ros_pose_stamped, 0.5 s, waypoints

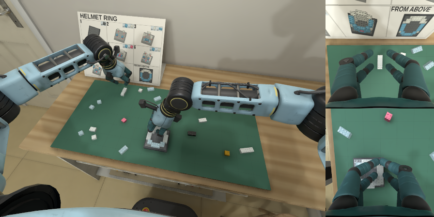R 399 94 859, 3 37 -93, 100 -2 2, 0, tips 19 -7 130, 19 6 130, -19 15 131, -19 -13 131. L 603 291 882, 38 -1 -93, -2 -100 0, 27, tips 19 22 131, 19 -21 131, -19 -22 131, -19 22 131. Base. Head 10 53. Camera 127 14 1354, 58 10 -80, 17 -98 0
right_pose: {position: {x: 0.3989, y: 0.0939, z: 0.8593}, orientation: {x: -0.699, y: -0.689, z: -0.144, w: 0.125}}
right_gripper: {position: 0.0000}
right_thumb: {thumb_x: 0.0186, thumb_y: -0.0069, thumb_z: 0.1300}
right_index: {index_x: 0.0186, index_y: 0.0065, index_z: 0.1304}
right_middle: {middle_x: -0.0186, middle_y: 0.0146, middle_z: 0.1310}
right_ring: {ring_x: -0.0186, ring_y: -0.0127, ring_z: 0.1309}
left_pose: {position: {x: 0.6027, y: 0.2906, z: 0.8820}, orientation: {x: 0.981, y: -0.011, z: 0.193, w: 0.003}}
left_gripper: {position: 0.0271}
left_thumb: {thumb_x: 0.0186, thumb_y: 0.0219, thumb_z: 0.1311}
left_index: {index_x: 0.0186, index_y: -0.0214, index_z: 0.1312}
left_middle: {middle_x: -0.0186, middle_y: -0.0218, middle_z: 0.1311}
left_ring: {ring_x: -0.0186, ring_y: 0.0220, ring_z: 0.1310}
base: {forward: 0.0000, left: 0.0000, turn_left: 0.000}
head: {pan: 0.175, tilt: 0.932}

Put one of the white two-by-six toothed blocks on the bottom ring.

right_pose: {position: {x: 0.3991, y: 0.0938, z: 0.8576}, orientation: {x: -0.700, y: -0.688, z: -0.144, w: 0.124}}
right_gripper: {position: 0.0249}
right_thumb: {thumb_x: 0.0186, thumb_y: -0.0214, thumb_z: 0.1307}
right_index: {index_x: 0.0186, index_y: 0.0214, index_z: 0.1311}
right_middle: {middle_x: -0.0186, middle_y: 0.0221, middle_z: 0.1310}
right_ring: {ring_x: -0.0186, ring_y: -0.0221, ring_z: 0.1309}
left_pose: {position: {x: 0.6027, y: 0.2907, z: 0.8819}, orientation: {x: 0.981, y: -0.011, z: 0.192, w: 0.003}}
left_index: {index_x: 0.0186, index_y: -0.0215, index_z: 0.1311}
left_middle: {middle_x: -0.0186, middle_y: -0.0219, middle_z: 0.1310}
left_ring: {ring_x: -0.0186, ring_y: 0.0221, ring_z: 0.1309}
base: {forward: -0.0001, left: -0.0001, turn_left: 0.000}
head: {pan: 0.177, tilt: 0.932}
